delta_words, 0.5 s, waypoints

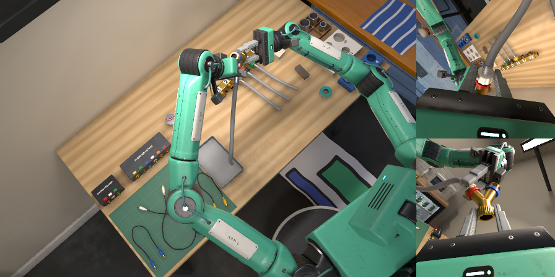R 1 995 653, -75 -34 -57, -4 -83 56, 33. L -16 985 580, 48 83 28, -88 46 14, 33. Camera 2332, -10 93 36, 99 11 0

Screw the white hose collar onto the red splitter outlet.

R right 1 up 2 away 1 cw 1 close 33 L left 2 up 1 tipaway 8 ccw 3 tipleft 55 close 7
